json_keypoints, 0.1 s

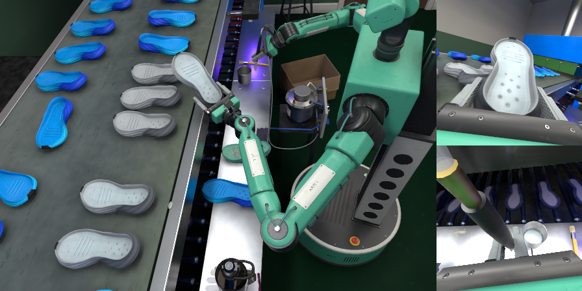R 603 -284 902, 74 30 -60, 39 -92 2, 15. L 612 210 1107, 87 -47 13, -48 -87 5, 97. Base. Camera 151 981 1920, 32 -53 -78, -92 -38 -11
{"right": {"points": [513.8, -320.3, 974.4, 595.8, -268.2, 901.9, 609.4, -300.1, 902.6]}, "left": {"points": [508.0, 266.7, 1090.8, 584.2, 158.8, 1109.9, 640.7, 260.7, 1103.7]}, "base": [0.0, 0.0, 0.000]}

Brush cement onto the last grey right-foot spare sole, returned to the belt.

{"right": {"points": [513.8, -320.5, 974.5, 598.6, -275.0, 902.1, 606.5, -293.7, 902.5]}, "left": {"points": [519.8, 302.3, 1125.1, 618.5, 217.6, 1143.6, 649.7, 319.4, 1134.5]}}
